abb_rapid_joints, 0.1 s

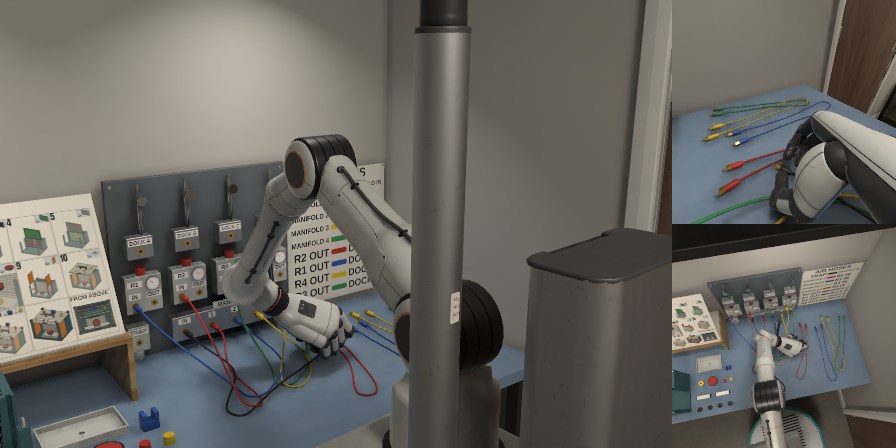R joints 5 54 85 145 -76 25, 673 -267 21, 38 -44 -82, -77 -64 -1, 10, tips 24 44 154, 25 89 157, 9 61 105, -14 57 94, -30 56 84. Torso joints 579. Base. Camera -507 652 689, 75 -61 -25, -63 -77 -1
MoveAbsJ [5.3,53.5,85.2,145.3,-75.7,25.0], vmax, fine, tool0;
g_MoveTo 9.9;
Set_thumb [24.3,44.0,154.4];
Set_index [24.9,89.1,156.6];
Set_middle [9.3,61.4,105.3];
Set_ring [-13.9,57.3,93.8];
Set_little [-30.4,55.7,84.4];
Set_torso [578.8];
Set_base [0.0,0.0,0.0];

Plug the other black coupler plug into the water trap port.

MoveAbsJ [5.3,53.9,85.1,145.2,-75.5,25.0], vmax, fine, tool0;
g_MoveTo 10.2;
Set_thumb [24.1,44.3,154.4];
Set_index [24.8,89.6,156.2];
Set_middle [9.2,61.5,105.6];
Set_ring [-13.8,57.3,93.7];
Set_little [-30.0,55.8,84.6];
Set_base [0.1,0.0,0.0];
